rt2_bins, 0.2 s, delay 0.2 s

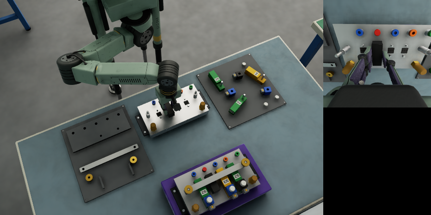R 592 -21 71, 0 0 -100, -1 100 0, 25. Base. Camera 1079 -246 1149, -41 17 -90, 41 91 -2

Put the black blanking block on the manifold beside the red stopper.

0 128 128 127 128 128 128 255 128 128 128
